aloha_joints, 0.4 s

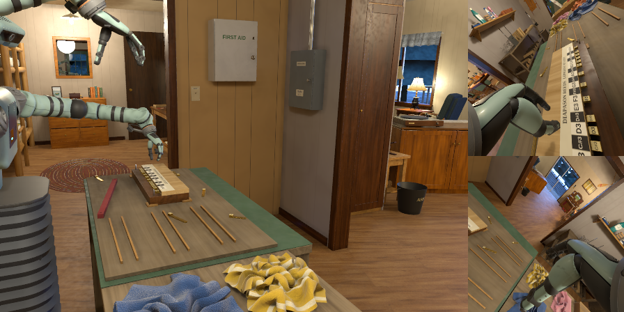R joints 28 133 3 92 155 -91 39, 379 -412 521, 0 0 -100, 100 0 0, 81, tips 13 -10 103, 18 89 104, 3 90 105. L joints 68 56 -64 62 133 -68 -25, 596 255 111, -10 -7 -99, -58 82 0, 13, tips 13 -21 104, 13 -57 105, 5 -36 62. Torso joints 287. Base. Camera 256 -1380 506, 40 89 -23, 91 -40 1
[1.190, 0.970, -1.110, 1.085, 2.315, -1.184, -0.437, 0.17, 0.013, -0.021, 0.104, 0.013, -0.057, 0.105, 0.005, -0.036, 0.062, 0.485, 2.313, 0.051, 1.614, 2.698, -1.584, 0.682, 1.00, 0.013, -0.010, 0.103, 0.018, 0.089, 0.104, 0.003, 0.090, 0.105, 0.287, 0.000, 0.000, 0.000]

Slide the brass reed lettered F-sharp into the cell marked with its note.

[1.313, 0.904, -1.309, 1.009, 1.904, -0.843, 0.154, 0.17, 0.013, -0.021, 0.104, 0.013, -0.057, 0.105, 0.005, -0.036, 0.062, 0.485, 2.313, 0.051, 1.614, 2.698, -1.584, 0.682, 1.00, 0.013, -0.010, 0.103, 0.018, 0.089, 0.104, 0.003, 0.090, 0.105, 0.287, 0.000, 0.000, 0.000]
